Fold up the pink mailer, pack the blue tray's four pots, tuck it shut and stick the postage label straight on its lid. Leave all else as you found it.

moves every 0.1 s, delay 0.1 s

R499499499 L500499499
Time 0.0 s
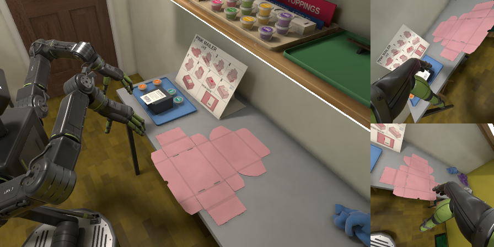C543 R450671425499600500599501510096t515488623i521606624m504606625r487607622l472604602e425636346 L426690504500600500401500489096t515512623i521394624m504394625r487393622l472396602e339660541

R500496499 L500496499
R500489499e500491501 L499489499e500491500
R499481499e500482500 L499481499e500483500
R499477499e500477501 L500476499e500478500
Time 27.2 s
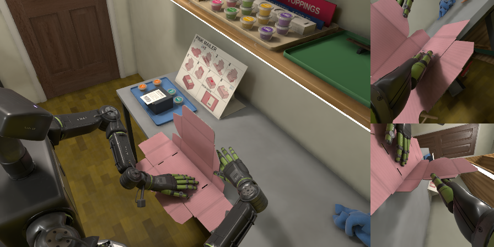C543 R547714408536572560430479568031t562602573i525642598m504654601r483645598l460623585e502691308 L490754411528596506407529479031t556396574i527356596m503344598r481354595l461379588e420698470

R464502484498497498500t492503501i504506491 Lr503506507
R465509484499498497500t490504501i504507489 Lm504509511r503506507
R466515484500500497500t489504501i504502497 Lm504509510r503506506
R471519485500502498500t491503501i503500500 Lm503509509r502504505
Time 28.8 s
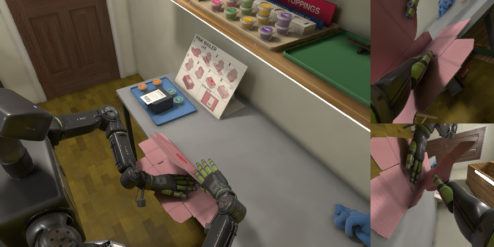C543 R534719402535574557428482567028t554605574i528641599m504654602r483645598l460623585e498693295 L490754411527596505406527480029t556396574i527357598m505346602r483356599l461379588e420698470

R526483514502501501500i500501499e509493526 Li499501500
R529490516502502502500i500502498e508493529 Li499500499r500501502
R529497515502504502500t499500501i500502498 Li499500499
R528506513503505503500t495501501i500502498 Li499500499
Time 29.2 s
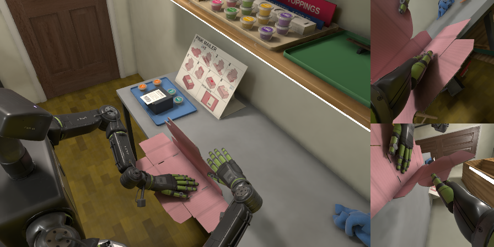C543 R546713408535572560430478568030t560603573i528643598m504654602r483645598l460623585e502690307 L490754411527596505406527480029t556396574i527357598m505346602r483356598l461379588e420698470

R526513512504506503500t493502502i500501498 Li499500498
R524519512505507502500t491502503i500502498 Li499499497m502508508
R523524511505508501500i501501499 Li500498495
R524524500504508500500t489502505 L497503499i500497495
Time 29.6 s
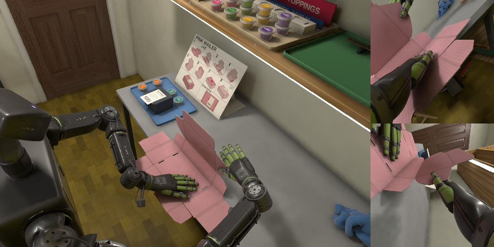C543 R558717414535571561440467573031t561603571i525645596m504654602r483645598l460623585e503692321 L490754411527596505406527480030t556396574i527356596m505346600r483355597l461379588e420698470

R527515479503505499500t489502505i503501499 L496495498i500497493m502509509r499502503
R529507461503503499500t490501505i503501499 L495487498i500500501e504487503
R528505454503503499500t490501505i504500499 L494482499i500502503m499508508r499502502e503486504
R520506455502504500500t490501505 L496480502501504503500i500502504r500499499
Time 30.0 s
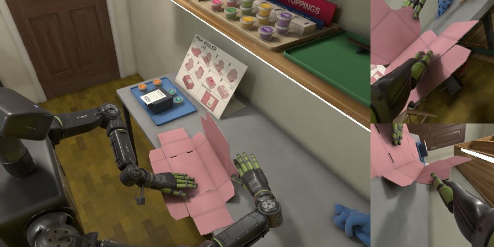C543 R570720402537570561445463575030t560603573i525644597m504654602r483645598l460623585e503692320 L489750411524597505405524480027t556396574i527355594m507354609r482357600l461379588e421694471

R505510456501506503500t489501505i505501498e495508465 L499480508502512503500i500502503m498497497r500498497
R489514460500508506500t489502504i506501497 L502482514503518503500m498494494
R473514471500509508500t490502502i506500499 L502484516503520503500i500501501m499494494
R461513480499510509500i506500500 L502485516504520503500m500496496r500501500
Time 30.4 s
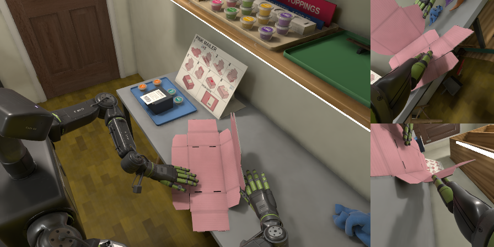C543 R569724387538572558457458580029t554604576i525643597m504654602r483645598l460623585e501695307 L489743415521598504402521500028t556396574i527356597m505350605r482357601l461379588e418687477

R454514482499510511500t492502501i506502498 L502485518504522503500r500501500e486465515
R450513483500510512500t500501499i500500501e477496448 L503484520504524504500m500499499r500497496l500501500e488458512
R448514484499511513500t503500498i497500501e478488453 L503483521504524504500r500495494e491454507
R449514484499511513500t504500498e479484460 L502483520504524503500e496450499
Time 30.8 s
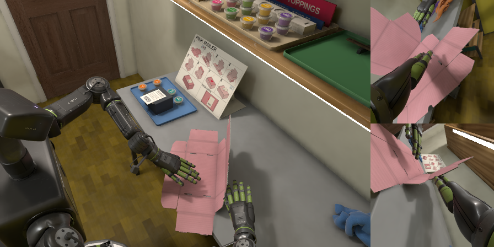C543 R546732378532581549482454587029t549605577i529644596m504654602r483645598l460623585e489696278 L491736424516599504409514539029t556396574i527357597m505347602r483359603l461381590e411666484

R456512486500509512500t502500498i498499501e483484470 L502484517503521503500l499496495e500453494
R464510489500507510500t504500498i499500499 L502486514502517503500e502466493
R468509490499506508500i499500499 L502489513502515502500e498485498
R469508490499506508500t504499500i500499500 L502489512502515502500e495506504
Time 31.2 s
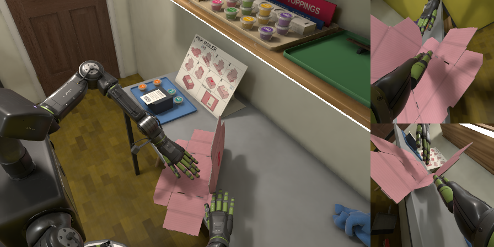C543 R531737372526585545499453589028t553605575i526643596m504654602r483645598l460623585e484690268 L492730430515599504421509561029t556396574i527357597m505347602r483358602l461380589e411652482

R468508490499507509500i501500501 L501489512502516503500e493521508
R467509490499507509500 L500488512502517503500e497525506
R471508491499506508500t501500500 L500490511502515502500e500517502
R477505494500504506500e495492494 L500492508502512501500
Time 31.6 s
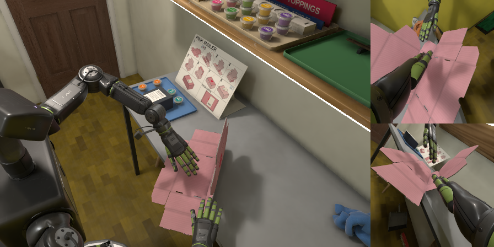C543 R516742367519589540516456589030t556604575i527644597m504654602r483645598l460623585e480680261 L493725436512599504439504579029t556396574i527357597m505347602r483358602l461380589e409660484

R480503495500503505500e492501493 L500493506502509501500
R481505495499503505500t497501500i500500499 L500494506501508501500
R482504495499504505500t496501500e490506493 L500494506501508501500
R482505495500505505500t497501500i500500499e490506494 L500494506501508501500
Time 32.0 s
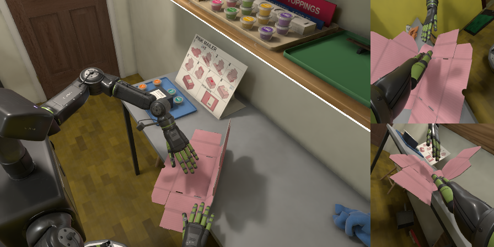C543 R508744364514591539524459588029t554604574i527643597m504654602r483645598l460623585e476681258 L494723439511599505450501587029t556396574i527357597m505347602r483358602l461380589e410662484

R486503496500504503500t502499500e493503496 L500495505501506500500
Rt502499500 L499497503501503500500
hold
Ri500500501
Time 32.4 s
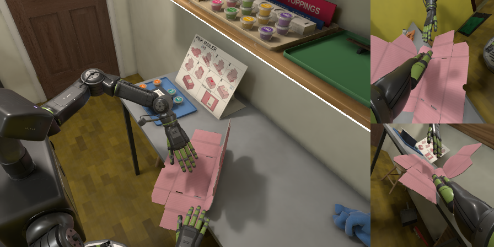C543 R505745363513591539528459587030t555604574i527643596m504654602r483645598l460623585e474682257 L494722440511599506455500589029t556396574i527357597m505347602r483358602l461380588e411662484

hold
hold
Lr500499499
Lt509506503i499504505m500501502
Lt522529518i498512512m500511510r500498498l501500500
